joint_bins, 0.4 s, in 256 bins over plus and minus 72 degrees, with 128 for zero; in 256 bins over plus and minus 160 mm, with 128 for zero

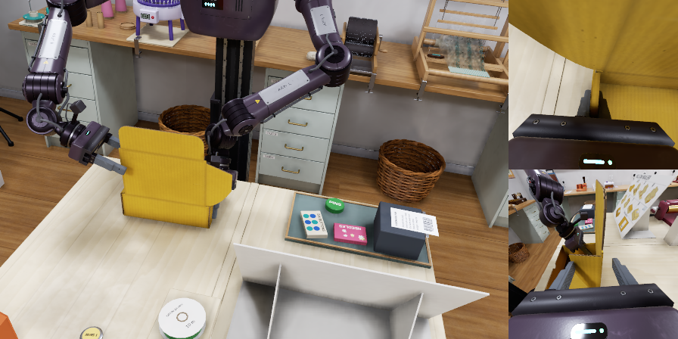R joints 73 37 -102 53 -29 64 38, 600 -136 178, -3 92 -39, 100 3 0, 70. L joints 58 24 -94 78 -38 -46 124, 569 70 24, 51 1 -86, 2 -100 0, 9. Torso joints 907. Base. Camera 1446 263 804, -81 -8 -57, -15 99 8

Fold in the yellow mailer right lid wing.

127 125 130 126 129 128 129 70 128 128 128 128 127 128 128 114 128 128 128 128
